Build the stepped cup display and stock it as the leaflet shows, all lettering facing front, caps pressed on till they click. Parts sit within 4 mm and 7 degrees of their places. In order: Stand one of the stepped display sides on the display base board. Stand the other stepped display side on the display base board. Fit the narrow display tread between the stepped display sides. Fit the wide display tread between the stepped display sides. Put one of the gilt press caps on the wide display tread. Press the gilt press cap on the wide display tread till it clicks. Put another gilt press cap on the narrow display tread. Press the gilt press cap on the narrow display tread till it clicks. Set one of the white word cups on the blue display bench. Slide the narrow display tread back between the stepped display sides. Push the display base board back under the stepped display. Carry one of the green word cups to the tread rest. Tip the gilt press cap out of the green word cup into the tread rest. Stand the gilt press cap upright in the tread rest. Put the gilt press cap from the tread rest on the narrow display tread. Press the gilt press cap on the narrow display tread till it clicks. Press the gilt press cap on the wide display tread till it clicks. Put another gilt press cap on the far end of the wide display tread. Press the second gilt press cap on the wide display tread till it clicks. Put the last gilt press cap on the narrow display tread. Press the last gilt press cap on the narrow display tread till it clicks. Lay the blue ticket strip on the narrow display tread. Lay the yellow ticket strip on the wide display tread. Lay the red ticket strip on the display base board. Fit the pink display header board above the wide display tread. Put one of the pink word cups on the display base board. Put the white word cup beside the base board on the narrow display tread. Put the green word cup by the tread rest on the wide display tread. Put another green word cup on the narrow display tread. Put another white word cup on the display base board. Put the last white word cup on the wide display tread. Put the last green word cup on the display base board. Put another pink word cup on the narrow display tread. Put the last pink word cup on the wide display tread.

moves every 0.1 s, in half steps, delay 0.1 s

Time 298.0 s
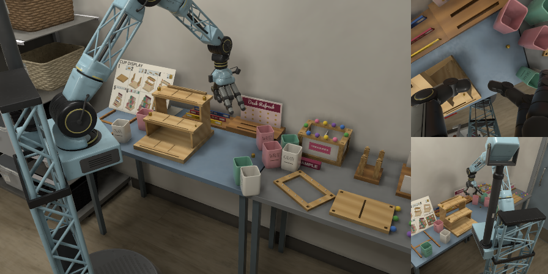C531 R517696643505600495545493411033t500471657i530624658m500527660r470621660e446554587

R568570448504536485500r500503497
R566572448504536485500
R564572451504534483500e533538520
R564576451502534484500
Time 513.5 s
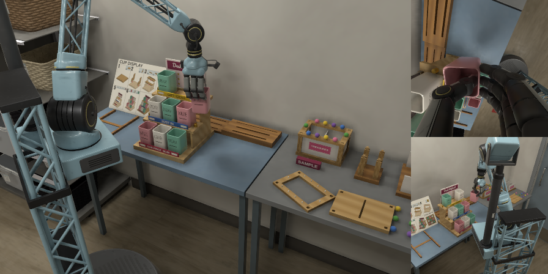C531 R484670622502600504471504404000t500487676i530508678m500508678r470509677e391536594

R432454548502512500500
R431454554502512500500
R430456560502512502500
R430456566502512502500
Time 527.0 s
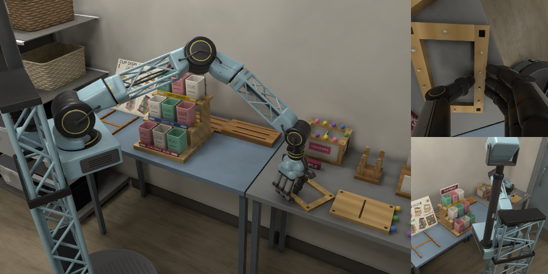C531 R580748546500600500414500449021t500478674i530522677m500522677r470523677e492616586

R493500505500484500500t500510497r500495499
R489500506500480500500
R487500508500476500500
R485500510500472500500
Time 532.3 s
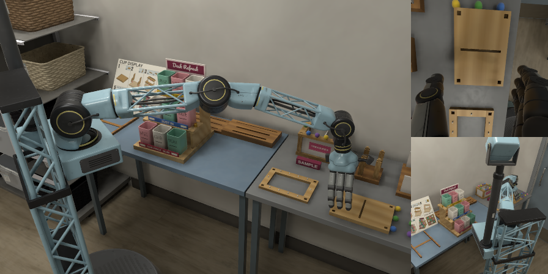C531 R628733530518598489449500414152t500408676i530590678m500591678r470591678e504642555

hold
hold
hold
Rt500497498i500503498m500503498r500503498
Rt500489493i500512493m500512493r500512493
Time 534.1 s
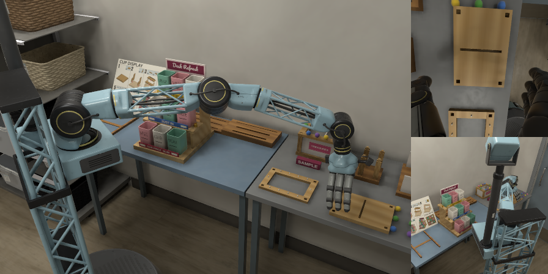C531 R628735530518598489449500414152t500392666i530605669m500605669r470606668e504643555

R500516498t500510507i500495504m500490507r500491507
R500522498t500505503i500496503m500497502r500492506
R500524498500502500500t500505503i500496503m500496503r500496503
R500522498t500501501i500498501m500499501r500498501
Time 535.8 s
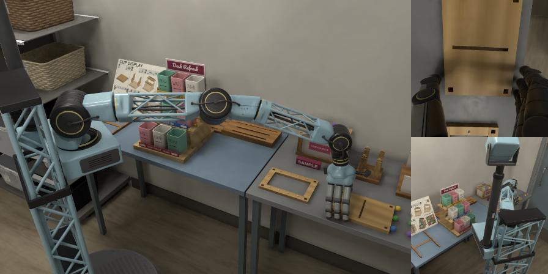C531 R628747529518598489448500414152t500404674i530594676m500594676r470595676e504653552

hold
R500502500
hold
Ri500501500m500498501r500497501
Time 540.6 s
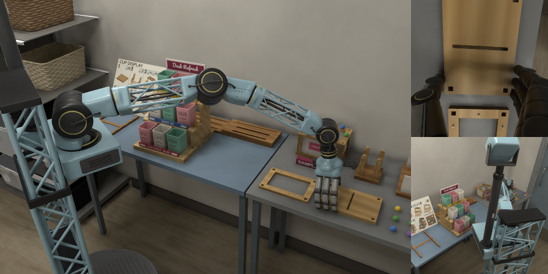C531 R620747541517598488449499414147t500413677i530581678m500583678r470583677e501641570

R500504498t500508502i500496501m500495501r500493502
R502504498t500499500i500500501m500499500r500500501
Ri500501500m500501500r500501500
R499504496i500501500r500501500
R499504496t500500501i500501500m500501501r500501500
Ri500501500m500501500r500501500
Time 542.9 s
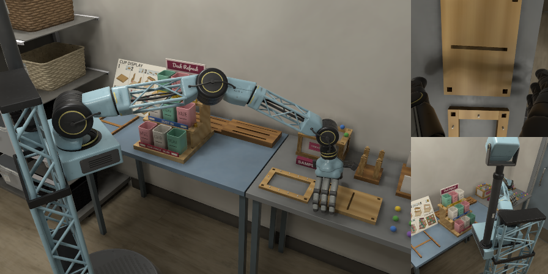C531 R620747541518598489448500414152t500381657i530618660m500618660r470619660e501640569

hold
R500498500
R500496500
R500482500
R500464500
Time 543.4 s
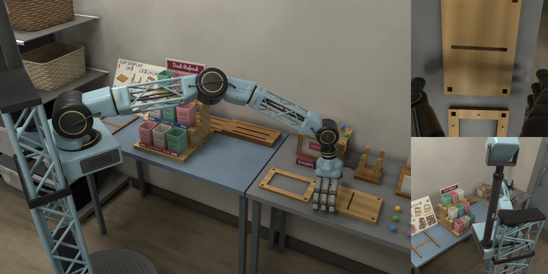C531 R620747541518598489448500414152t500380656i530618660m500618660r470619660e501640569

R498448500
R494442499500502502500
R490428497500504502500
R486406498500506502500
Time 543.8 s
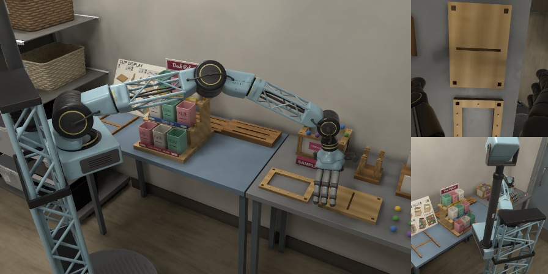C531 R619736540517598489448500415152t500380656i530618660m500618660r470619660e500633570

R476392499503506504500e480426519
R468392502503506504500
R458398504501506504500
R449400509501508504500
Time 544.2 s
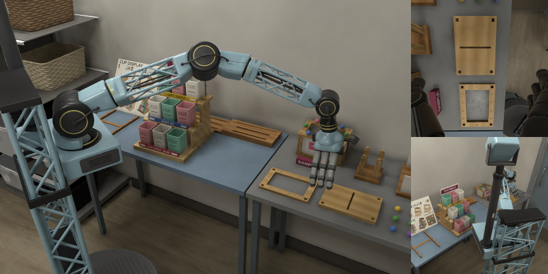C531 R614715541516598490444501417152t500380656i530618660m500619660r470619660e496618574

R439404511501508506500
R433412513501506506500
R426420516501506506500
R418424519501506504500
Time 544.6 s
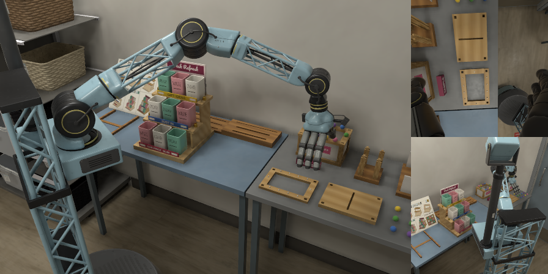C531 R601696543514599491440501420152t500380656i530618660m500619660r470619660e487598581

R412428522501508504500
R410432523503508506500e433426538
R412434522503506506500e432432534
R412434522501506506500e429432526
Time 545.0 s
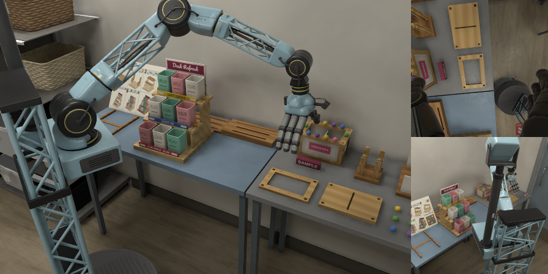C531 R582681547512599492436501423152t500380656i530618660m500619660r470619660e472580589

R412434522501506506500e424432521
R412432522501506506500
R410434523501508506500
R410434523501508504500
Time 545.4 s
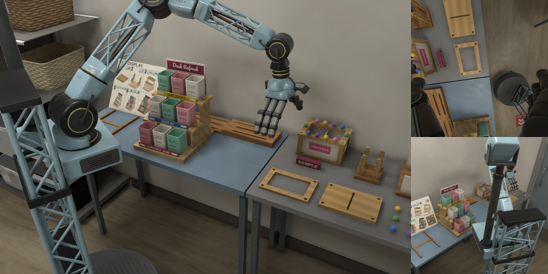C531 R564667552509599493433501426152t500380656i530618660m500619660r470619660e456565594

R410434523501506504500
R413434524503506506500
R411438527503506506500
R409442529501506506500
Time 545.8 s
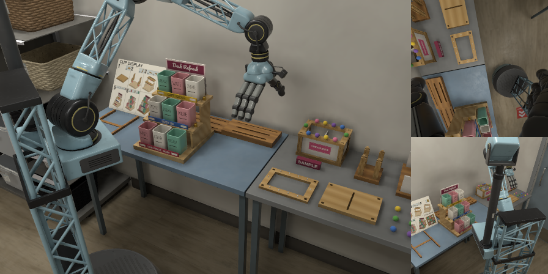C531 R543652558507600495429501430152t500380656i530618660m500619660r470619660e432549594

R410448533501506504500
R414454536501506504500
R420462535501506504500
R424468535501506506500
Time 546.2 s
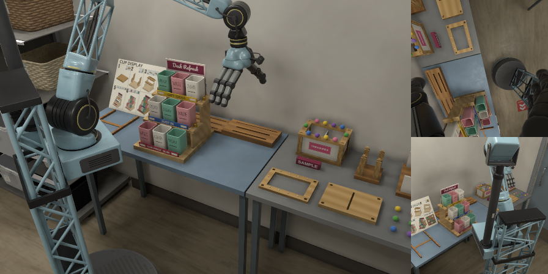C531 R527644564506600495426501432152t500380656i530618660m500619660r470619660e417541591

R428472536503506504500
R436478535503504504500e436472462
R442484532501504504500e446476461
R448486530501504504500e453480466
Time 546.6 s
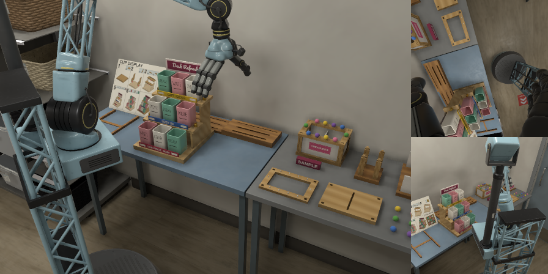C531 R512639571504600497424501435152t500380656i530618660m500619660r470619660e401534584

R450488531
R454490529500502502500
R459494526500502502500
R461494526502504502500
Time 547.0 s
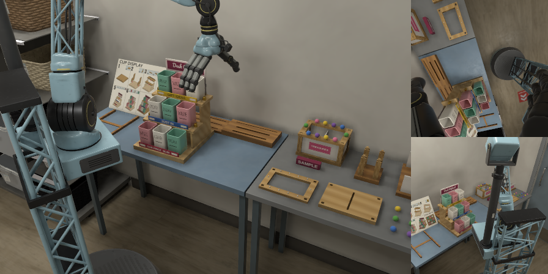C531 R502637577503600497422500437152t500380656i530618660m500619660r470619660e391530577

R461494526
R459496524502502502500
R461498526500502502500e469500506
R461498528500502502500e461510538
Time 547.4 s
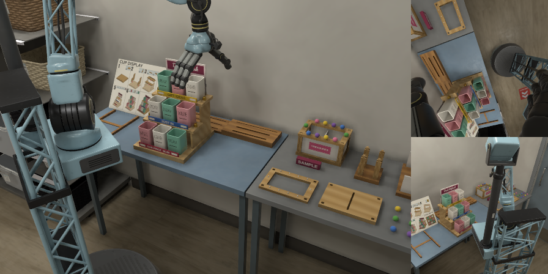C531 R494636582502600498421501439152t500380656i530618660m500619660r470619660e384528571

R460498530500504502500e457516554
R458498530e456520559
R454500531502502502500e449524568
R445502538503504504500e442526561
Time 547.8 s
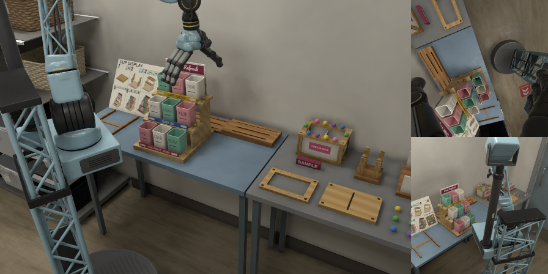C531 R485636588502600498420500440152t500380656i530618660m500619660r470619660e375531581

R438500545503504504500e439522543
R441500541502504502500e441518526
R448498535502504502500e450514517
R463500525e464514517
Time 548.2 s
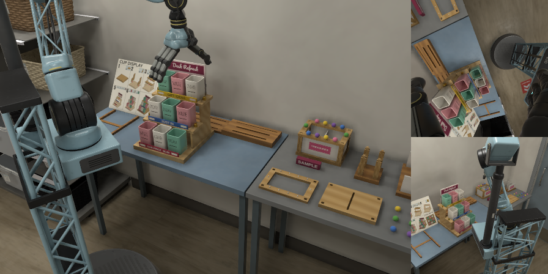C531 R473636597501600500418501443152t500380656i530618660m500619660r470619660e362536591

R478500515e479516523
R489502508e488516528
R492500503e492514527
R494500503e494510517
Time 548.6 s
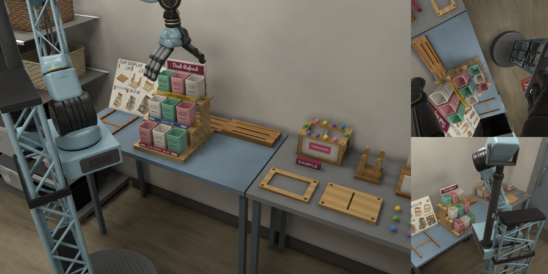C531 R468636600500600500417500443152t500380656i530618660m500619660r470619660e355540598

hold
hold
hold
hold
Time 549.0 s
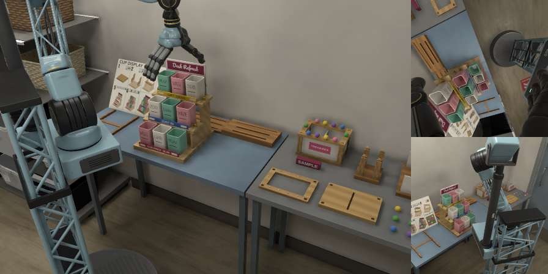C531 R468636600500600500417500443152t500380656i530618660m500619660r470619660e354541598

hold
hold
hold
hold
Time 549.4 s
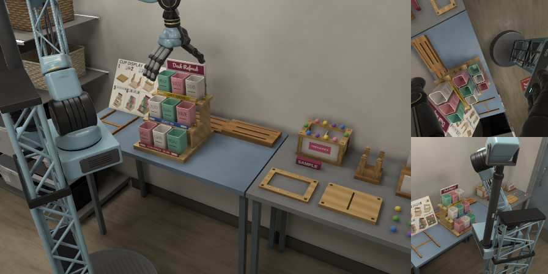C531 R468636600500600500418500443152t500380656i530618660m500619660r470619660e354541598

hold
hold
hold
hold
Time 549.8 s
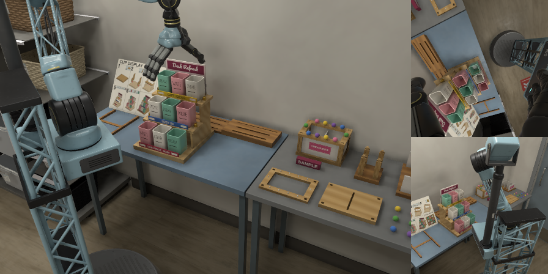C531 R468636600500600500418500443152t500380656i530618660m500619660r470619660e354541598

done
